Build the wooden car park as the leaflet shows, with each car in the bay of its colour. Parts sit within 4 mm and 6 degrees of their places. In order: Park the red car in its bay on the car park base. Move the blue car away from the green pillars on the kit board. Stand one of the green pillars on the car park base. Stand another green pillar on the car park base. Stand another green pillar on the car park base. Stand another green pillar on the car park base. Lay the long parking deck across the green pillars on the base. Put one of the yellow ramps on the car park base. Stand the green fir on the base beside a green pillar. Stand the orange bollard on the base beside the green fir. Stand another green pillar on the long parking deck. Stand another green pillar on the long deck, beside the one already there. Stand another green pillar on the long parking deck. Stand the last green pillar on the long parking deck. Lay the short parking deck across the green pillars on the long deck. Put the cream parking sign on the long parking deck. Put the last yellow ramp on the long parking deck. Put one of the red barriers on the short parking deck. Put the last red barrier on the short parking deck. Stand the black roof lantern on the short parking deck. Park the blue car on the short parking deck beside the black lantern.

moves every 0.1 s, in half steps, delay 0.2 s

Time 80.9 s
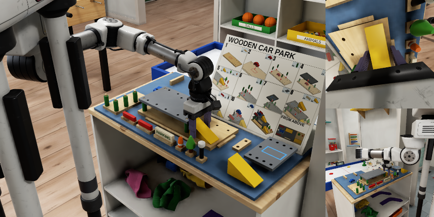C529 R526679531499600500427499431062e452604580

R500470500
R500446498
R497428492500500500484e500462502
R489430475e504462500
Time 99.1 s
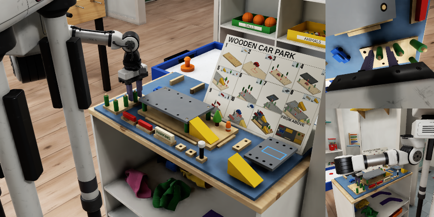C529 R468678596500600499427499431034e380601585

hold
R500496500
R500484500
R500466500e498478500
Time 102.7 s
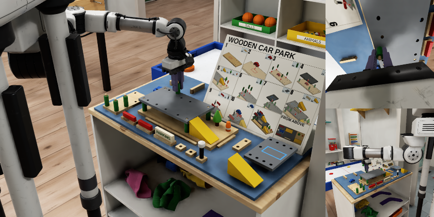C529 R510664583500600500427499431017e420595590

hold
hold
hold
R500502500500500500517
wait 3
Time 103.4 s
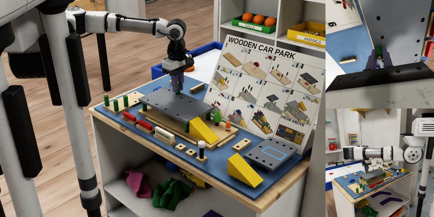C529 R510664583500600500427499431017e420596590

hold
hold
R500490500
R500476500
R496458500
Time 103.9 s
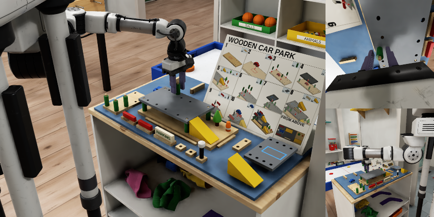C529 R510665583500600500427499431034e420596590

R492440501
R474446503e472464501
R448474506
R422502507
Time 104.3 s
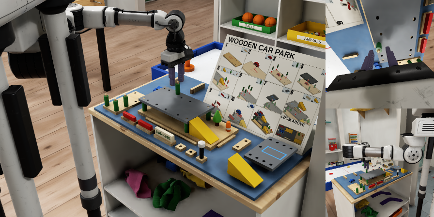C529 R509657583500600500427499431034e419592590

R407514511
R401518512e400504492
R399520510e400500486
R399520510498500502500e405506481
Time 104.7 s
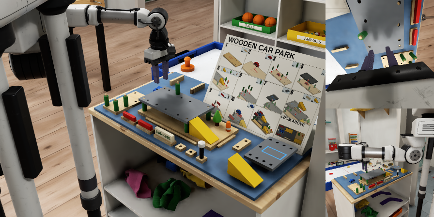C529 R492655585500600500427500431034e404590590

R399520512e404508475
R405526512e408506471
R414530508500500500500
R436532506
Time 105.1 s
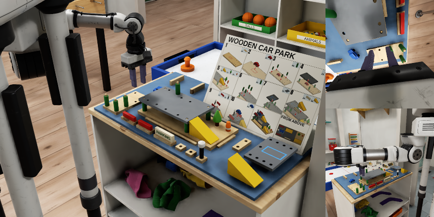C529 R471659587500600499427499431034e383591586

R464534504
R486528502
hold
hold
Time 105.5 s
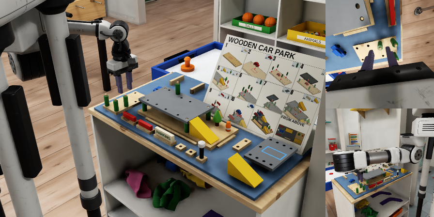C529 R459666588500600499427499431034e370594581

hold
R500510502
R500524502
R500538500
R500546500e504516502
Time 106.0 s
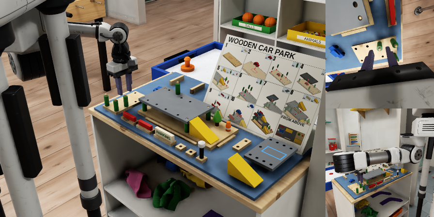C529 R459667588500600499427499431034e370595581

R502542500
R500530500
R500516500
hold
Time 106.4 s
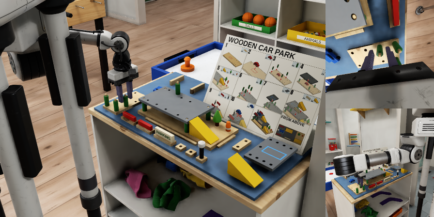C529 R459676588500600499427499431034e371599581

hold
R500500500500500500466
hold
hold
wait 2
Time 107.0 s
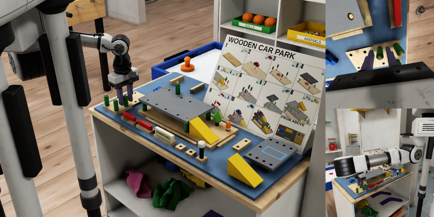C529 R459678588500600499427499431034e371600581

hold
R500496500
R500484500
R502468500
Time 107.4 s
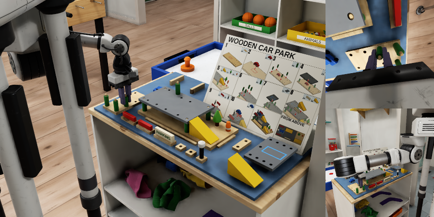C529 R459678588500600499427499431017e371600581

R504444500
R510430501
R539436503e532468518
R569454506
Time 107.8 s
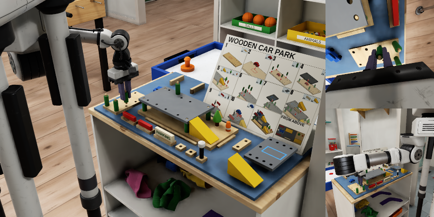C529 R459673588500600499427499431017e371597581

R593468507
R604476508e601492532
R608478507
R606478509
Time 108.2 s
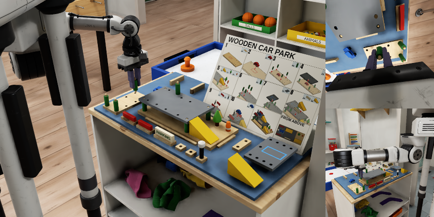C529 R472661589499600499427499431017e383593586

R598486508e596494511
R583496506
R555512503
R526524501
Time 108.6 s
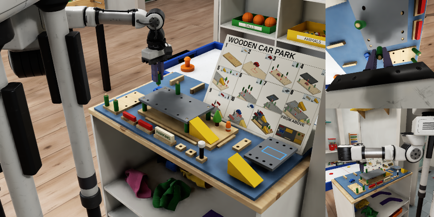C529 R494657591499600499427498431017e404591590

R508520501
hold
R500502500
hold
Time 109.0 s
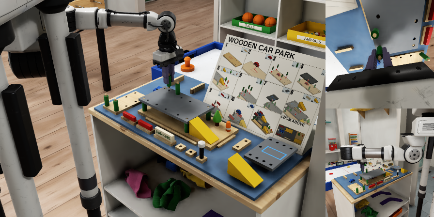C529 R501660592499600499427499431017e412594590

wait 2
R498502500
R498506500
R498508500
R500510500502500500500
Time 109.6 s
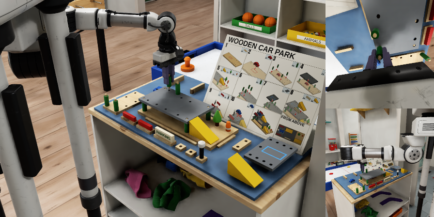C529 R501660592499600499427499431017e412594590

R500510500
R500510500
R500510500
R500512500
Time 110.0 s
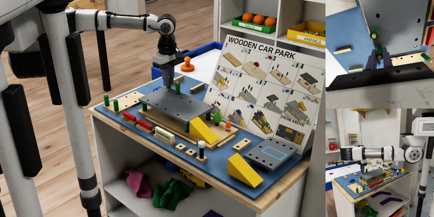C529 R501662592499600500427500431017e412595590

R500508500
hold
hold
R500500500500500500517
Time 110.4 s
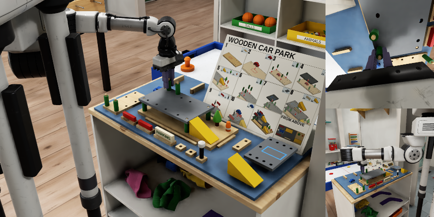C529 R501664592500600500427500431017e412596590

hold
hold
hold
hold
hold
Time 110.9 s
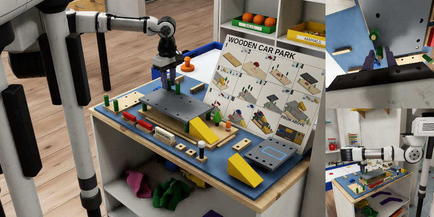C529 R501664592500600500427500431034e412596590

R500498500
R500484500
R498466500
R494448499
R486440498e486466500
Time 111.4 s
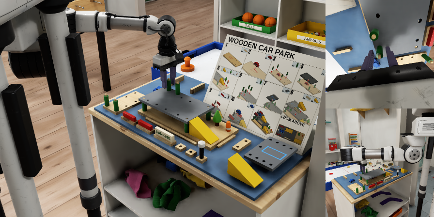C529 R501663592499600500427500431034e412595590

R461460491e462472499
R432488484e435488496
R411512481498500500500e410498491
R403518480
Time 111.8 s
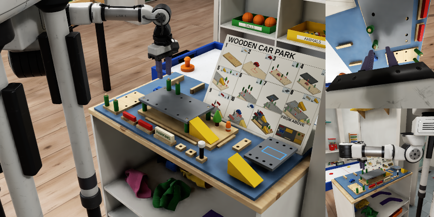C529 R495653590500600500427500431034e407590590

R401520478
R398520476
R398520476e403506467
R401520478e407500461
